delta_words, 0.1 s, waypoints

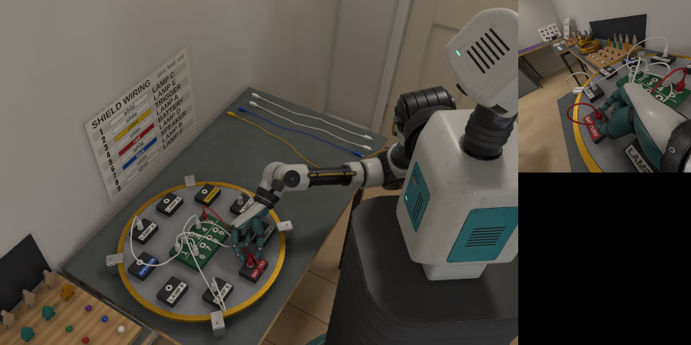R -26 1059 714, 12 64 -76, -99 1 -16, 11, tips 15 28 124, 15 66 125, 6 43 73, -10 40 66, -21 39 60. Base. Camera 1142, 0 72 69, 100 0 0

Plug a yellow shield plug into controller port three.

R left 3 up 28 away 17 tipaway 0i499501501m500500501r500500500l501500500 B500500500
